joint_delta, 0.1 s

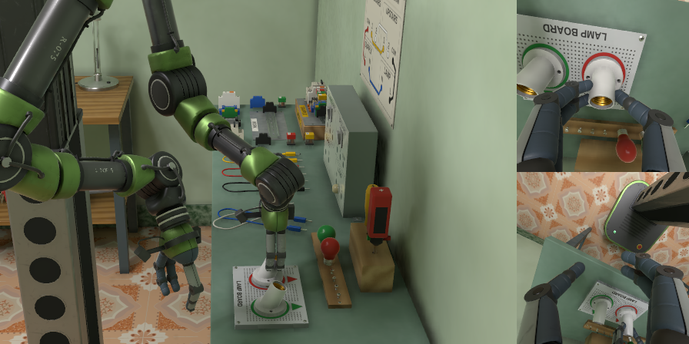R joints -43 -49 120 -40 -81 -72, 160 -244 115, 0 0 -100, -57 82 0, 51, tips 0 -35 145, 12 34 146, -12 34 146. L joints -50 11 67 -25 -110 -40, 354 -43 66, -1 0 -100, -3 100 0, 29, tips 0 23 145, 12 -22 146, -12 -22 146. Torso joints 816. Base. Camera 227 -1395 906, 6 91 -42, 100 -6 1

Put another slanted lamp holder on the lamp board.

R500500500500500500501t500500500i500500500m500500500 L500498492501514502485t500491497i500508497m500508497 B500500500
